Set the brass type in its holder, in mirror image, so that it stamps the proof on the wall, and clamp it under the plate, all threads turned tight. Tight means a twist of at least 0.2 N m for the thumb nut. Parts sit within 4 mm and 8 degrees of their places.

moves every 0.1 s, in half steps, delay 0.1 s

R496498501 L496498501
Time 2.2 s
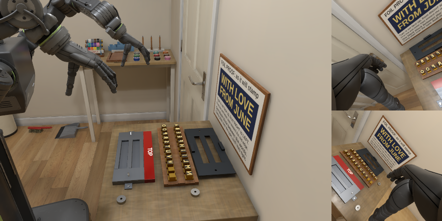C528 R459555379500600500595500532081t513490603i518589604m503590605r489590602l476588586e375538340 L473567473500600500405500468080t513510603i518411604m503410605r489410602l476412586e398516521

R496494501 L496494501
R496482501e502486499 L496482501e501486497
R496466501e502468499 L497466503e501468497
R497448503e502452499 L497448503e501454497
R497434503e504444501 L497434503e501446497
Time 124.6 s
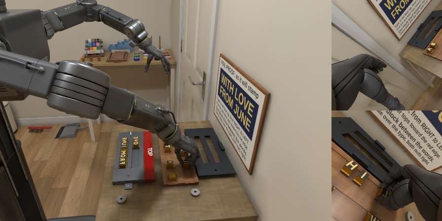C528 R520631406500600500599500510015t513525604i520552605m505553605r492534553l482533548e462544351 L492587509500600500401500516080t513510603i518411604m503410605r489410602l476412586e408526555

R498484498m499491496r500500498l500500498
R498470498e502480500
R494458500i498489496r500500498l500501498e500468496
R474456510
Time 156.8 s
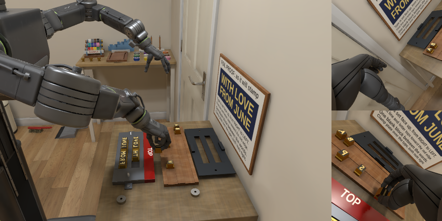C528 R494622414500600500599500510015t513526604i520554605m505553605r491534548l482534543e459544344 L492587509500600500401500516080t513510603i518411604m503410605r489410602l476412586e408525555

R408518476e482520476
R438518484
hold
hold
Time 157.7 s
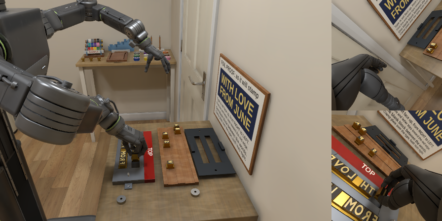C528 R477625409500600500599500510015t513526604i520554605m505553605r492535547l482535542e455548339 L492587509500600500401500516080t513510603i518411604m503410605r489410602l476412586e408525555

R496528500
R496528500
R498526500500498498500
R498520500
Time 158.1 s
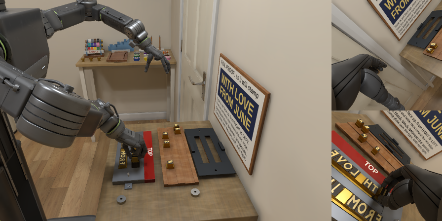C528 R477629409500600500599500512015t513526604i520554605m505553605r492535547l482535542e455550339 L492587509500600500401500516080t513510603i518411604m503410605r489410602l476412586e408525555

R498512502
R498506502
R498502502
hold
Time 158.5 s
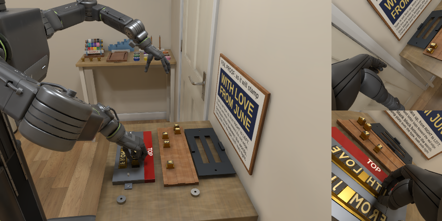C528 R477632410500600500599500513015t513526604i520554605m505553605r492535547l482535542e455552340 L492587509500600500401500516080t513510603i518411604m503410605r489410602l476412586e408525555

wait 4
R498498500
R498498502
hold
hold
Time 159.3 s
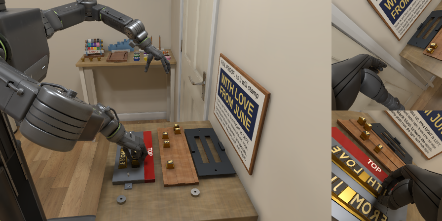C528 R477632410500600500599500513015t513526604i520554605m505553605r492535547l482535542e455552340 L492587509500600500401500516080t513510603i518411604m503410605r489410602l476412586e408525555

hold
Rt501510497i499495498m500495498
Rt501500500i500499500m500499500
Rt500499500i500501500m500501500
Rt500499500i500502500m500502500
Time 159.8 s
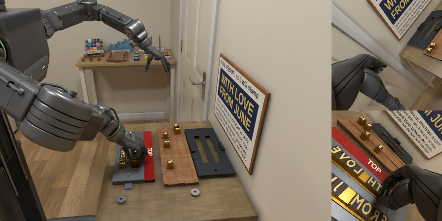C528 R477632410500600500599500513017t512525604i520554605m505554605r492535547l482535542e455552340 L492587509500600500401500516080t513510603i518411604m503410605r489410602l476412586e408525555

Rt500499500i500503500m500502500
Rt500498500i500503500m500503500
Rt500493500i500506500m500506500r500499503l500499503
Ri500504500
Rr500499506l500498505
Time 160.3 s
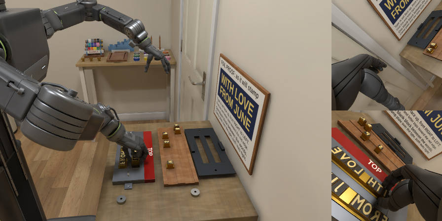C528 R477632410500600500599500513027t512520604i520560605m505559605r492534548l482535544e455552340 L492587509500600500401500516080t513510603i518411604m503410605r489410602l476412586e408525555

Ri500501500l500499502
R498496498
R498490498r500500502l501500501
R498480498r500500502l500500502
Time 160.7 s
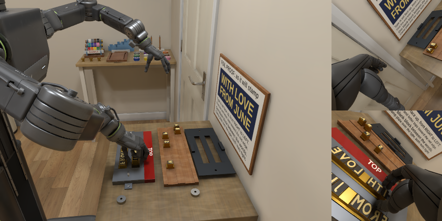C528 R477632410500600500599500513032t512517604i520561605m505561605r492534553l481533547e455552340 L492587509500600500401500516080t513510603i518411604m503410605r489410602l476412586e408525555

R498470498e502480496
R508466496l500500501e502474494
R528468492r500500501l501500501e502470494
R556476488500502500500e502472494
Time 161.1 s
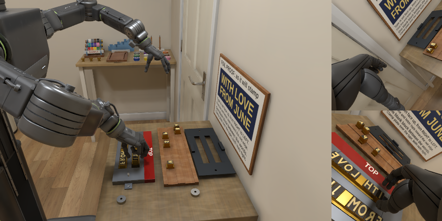C528 R477627410500600500599500513032t512517604i520561605m505562605r492534555l482533549e455550339 L492587509500600500401500516080t513510603i518411604m503410605r489410602l476412586e408525555

R584484482500504500500e504474500
R604492478500506500500l500500501e506478504
R614496474e508480508
R608498476502504500500e510486514
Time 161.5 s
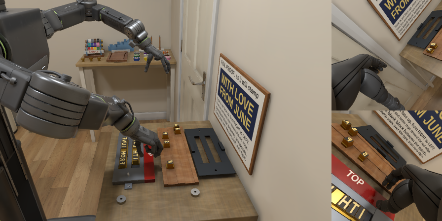C528 R491625408500600499599500511032t512517604i520561605m505562605r492534556l482533550e456545339 L492587509500600500401500516080t513510603i518411604m503410605r489410602l476412586e408525555

R594498480502504500500
R568500484
R538500490
hold
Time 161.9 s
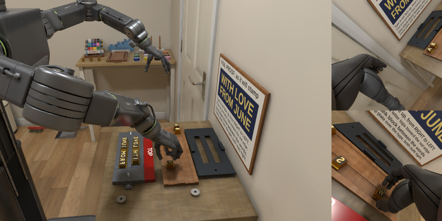C528 R505625405499600500600501509032t512517604i520562605m505562605r492534556l482533550e457543341 L492587509500600500401500516080t513510603i518411604m503410605r489410602l476412586e408525555

hold
hold
hold
R498516500t500505500i500496500m500495500
R498532502500498500500
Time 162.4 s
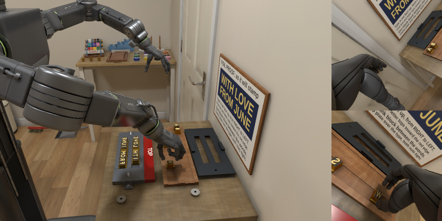C528 R507626404500600500600500509032t512517604i520561605m505561605r492534556l482533550e457543341 L492587509500600500401500516080t513510603i518411604m503410605r489410602l476412586e408525555

R498534502i500496500m500495500
R498526502t500504500i500496500m500495500
R498514500t500504500i500496500m500495500
Rt500504500i500496500m500495500
